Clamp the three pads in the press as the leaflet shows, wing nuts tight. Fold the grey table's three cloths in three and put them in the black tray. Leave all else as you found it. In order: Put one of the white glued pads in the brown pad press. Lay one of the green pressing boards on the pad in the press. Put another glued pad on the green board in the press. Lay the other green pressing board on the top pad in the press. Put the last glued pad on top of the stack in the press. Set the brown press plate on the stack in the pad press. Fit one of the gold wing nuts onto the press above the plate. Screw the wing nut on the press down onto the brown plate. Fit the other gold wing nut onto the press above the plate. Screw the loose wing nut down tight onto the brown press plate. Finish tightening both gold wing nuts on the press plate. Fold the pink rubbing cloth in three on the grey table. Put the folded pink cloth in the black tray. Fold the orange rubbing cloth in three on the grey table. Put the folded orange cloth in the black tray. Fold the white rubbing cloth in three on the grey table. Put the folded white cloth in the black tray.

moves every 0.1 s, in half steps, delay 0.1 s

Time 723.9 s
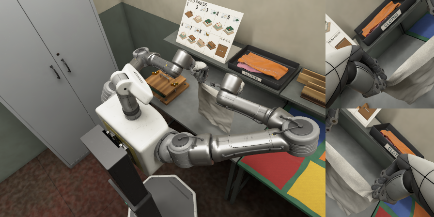C550 R559727448500600500554500584000t517540635i526553635m506552636r489547560e585666347 L523727486500600500416500446000t517457633i525442635m506444633r489453560e437707527

Rt503524491 Lt501485494
Rt503524491 Lt501485494
Rt503524491 Lt501485494
Rt503524491 Lt501485494
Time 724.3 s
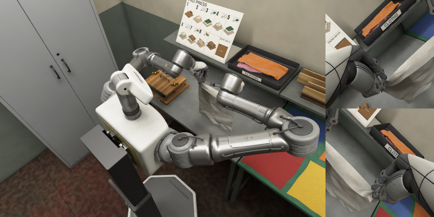C550 R559727448500600500554500584000t517540635i526553635m506552636r489547560e585666347 L523727486500600500416500446000t517457633i525442635m506444633r489453560e437707527

Rt503524491 Lt501485494
Rt503524491 Lt501485494
Rt503524491 Lt501485494
Rt503524491 Lt501485494
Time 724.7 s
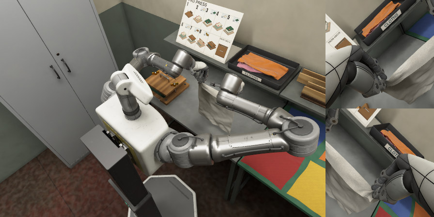C550 R559727448500600500554500584000t517540635i526553635m506552636r489547560e585666347 L523727486500600500416500446000t517457633i525442635m506444633r489453560e437707527

Rt503524491 Lt501485494
Rt503524491 Lt501485494
Rt503524491 Lt501485494
Rt503524491 Lt501485494
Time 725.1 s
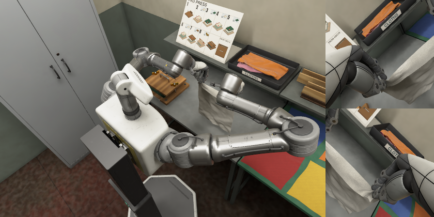C550 R559727448500600500554500584000t517540635i526553635m506552636r489547560e585666347 L523727486500600500416500446000t517457633i525442635m506444633r489453560e437707527

Rt503524491 Lt501485494
Rt503524491 Lt501485494
R498506498t503524491 L496508499t501485494
R496520497t503524491 L496520499t501485494
R496534497t503524491 L494534497t501485494
R496542497t503524491 L496542497t501485494
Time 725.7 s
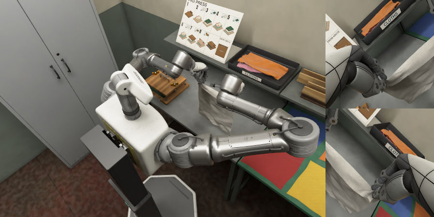C550 R559730448500600500554500584000t517540635i526553635m506552636r489547560e586669347 L523730486500600500416500446000t517457633i525442635m506444633r489453560e436710527

R498548500t503524491 L498548500t501485494
R501552504t503524491 L501552504t501485494
R509554510t503524491 L507556509t501485494
R514554514t503524491e506536513 L514554514t501485494
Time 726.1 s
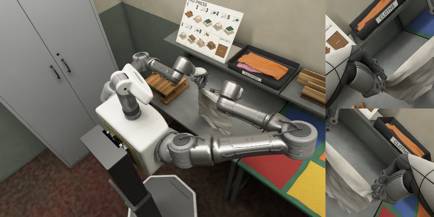C550 R559740449500600500554500584000t517540635i526553635m506552636r489547560e587677349 L523740486500600500416500446000t517457633i525442635m506444633r489453560e434717526

R519554517t503524491e503534517 L519552519t501485494
R521550520t503524491e503536517 L519550519t501485494
R521548522t503524491e503536519 L521548522t501485494
R522544524t503524491e503530521 L522546524t501485494
